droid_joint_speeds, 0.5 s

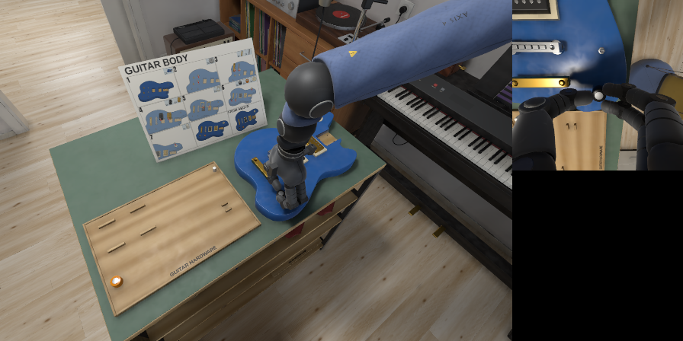R joints 120 36 -124 124 -64 11 -11, 626 -174 75, -1 0 -100, -100 -9 1, 12, tips 0 -18 159, 15 17 161, -15 16 160. Torso joints 636. Base. Camera 328 86 699, 51 -30 -81, -44 -90 5

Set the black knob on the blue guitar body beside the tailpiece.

[-0.03, 0.00, -0.01, 0.00, 0.01, -0.05, 0.00, 1.00, 0.000, 0.000, 0.000, 0.000, 0.000, 0.000, 0.000, 0.000, 0.000, 0.000, 0.000, 0.000, 0.000]
